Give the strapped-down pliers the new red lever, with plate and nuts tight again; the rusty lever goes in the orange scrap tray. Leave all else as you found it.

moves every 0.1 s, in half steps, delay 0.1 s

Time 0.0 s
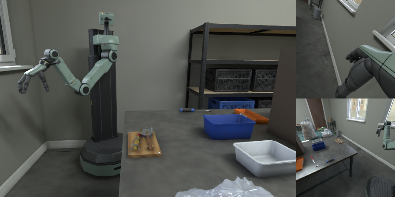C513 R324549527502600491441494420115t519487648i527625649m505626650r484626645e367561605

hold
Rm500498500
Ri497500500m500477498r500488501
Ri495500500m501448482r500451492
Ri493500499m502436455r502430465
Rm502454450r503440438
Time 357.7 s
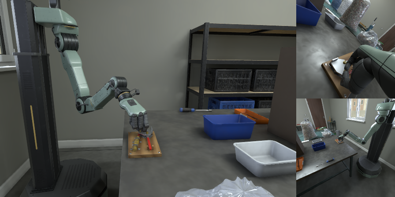C513 R489583445513599492556486418000t522543628i525567631m508554576r486551567e402570520

R498502502507570495500
R498502502510574497500
R500502504509576495500
R500500504509578495500
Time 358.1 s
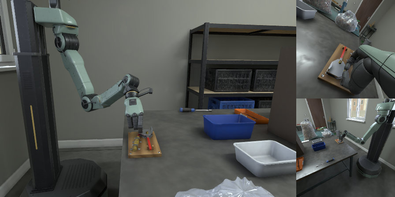C513 R488583445513599492504491400000t522543628i525567631m508554576r486551567e410567521

R500500504511582495500
R500500504509576495500
R500500502506546497500
hold
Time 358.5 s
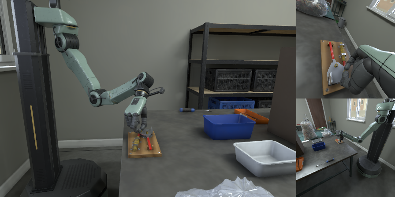C513 R488583446512599491443500418000t522543628i525567631m508554576r486551567e424559518

hold
Rr500501500
R500500500500498500500t500503499i501497499
R500500500498492500500t500499500i500499500r500499500
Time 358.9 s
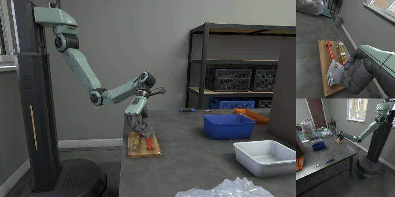C513 R488583446512599492441500419000t522543628i525567631m508554576r486551567e425557517

R500502500496474502500i500501500r500499500
R500502500494454503500t500499500
R500500498493436505500t500499500i500501500
R500500498491424505500t500498500i500502500
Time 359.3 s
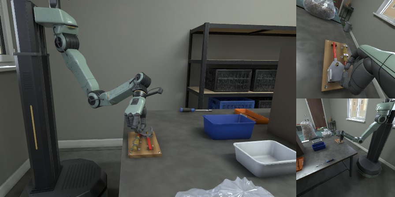C513 R488583446512599492464497407001t523541628i524569631m508554576r486551567e421561519

R500500498491422505500t500496499i499504499
R500500498491424505500t500496500
R502500498491426505500m500500501r500500501
R502500498490428503500t500500501i500502500m500499505r500499505
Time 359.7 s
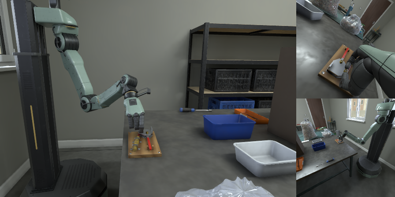C513 R488583445511599492515491402006t523538628i524572630m508554576r486551567e409568522

R502500498490432503500
R502500498492432503500m500499504
R502500498493432505500
R502500498493432505500
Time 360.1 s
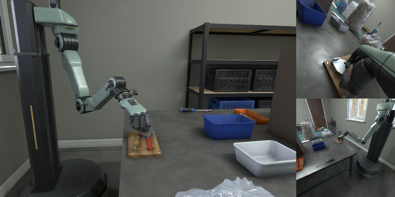C513 R489583445512599492568486428006t523538628i524574630m508552581r486550572e402570520

R502500498492432503500
R502502498492432503500t499500500
R502500498493430505500
R502500500493428507500
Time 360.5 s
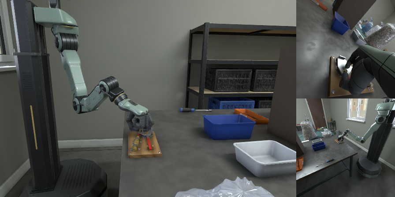C513 R489583445512599491595486472005t523539628i524574630m508552581r486550572e401568513

R502500500493424507500
R502500500493420507500m500500501r500499501
R502500502493418507500
R502500502493416507500t500499501
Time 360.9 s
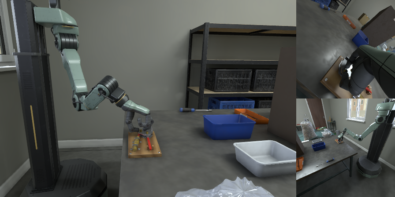C513 R490583445512599491595492531005t522539628i524574630m508552582r486549573e406561501

R502498502491418507500t500500501m500500508r501500507
R502498502493430505500t500501500i500498500m500500507r501500506
R500500502495448505500t501504498i501496499m500500502r500500502
R500500500498472504500t501505498m500500496r500500496
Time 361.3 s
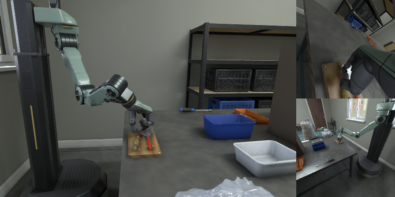C513 R490583445513599491563498577004t522539629i524573630m508552589r487549579e415548489

R500498500500492502500t500499500i499502501m500500501r500500501
Rt500497501
Ri499503501m500500503r500500504
R500500500t500501501i500498501m500501502
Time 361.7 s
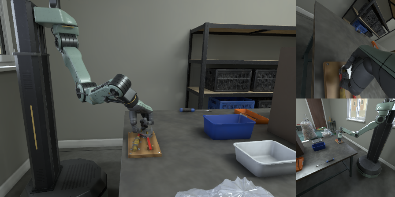C513 R490582445512599492557499582004t522540628i524573630m508552588r487548578e418544487

Rt500505500i501495500
R500502500500502500500t500506500
Ri501495500
R500502500500502500500t500498500i500495500
Rt500499500i499500500
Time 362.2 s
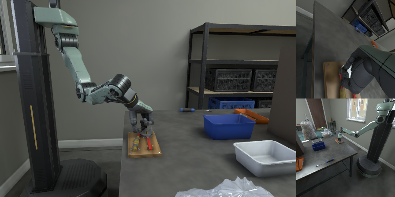C513 R490582445512599492558500582000t522542629i525569630m508553590r487549580e417545487

R500502500500502500500t500502498i500499498m500500499r500500499
R500502500500504500500t501506497i501497498m500499496r500500496
R500500500500508498500t501508496i501494497
R500500500504526498500m500500496r500500496
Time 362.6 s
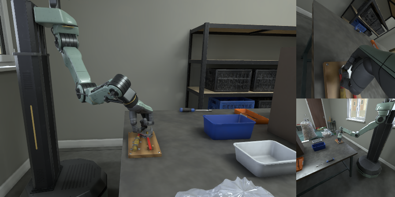C513 R490583445512599492560499580000t522542628i525568630m508553589r487549578e417545488

R498500498505546495500t501507498m500500496r500500497
R498500498507566495500m500500496r500500497
R498500498509580493500i501494497m500500496r500500497
R498500498509582493500m500500496r500501497
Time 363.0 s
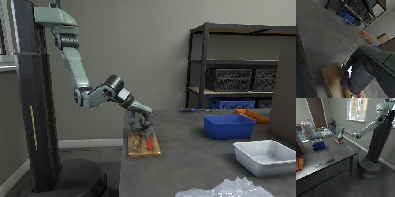C513 R490583445512599492578496563000t522544628i525568630m508552584r487549574e411553493

R498502500509580493500
R498502500509578493500m500500496r500501497
R498502500509576493500
R498502500507572493500
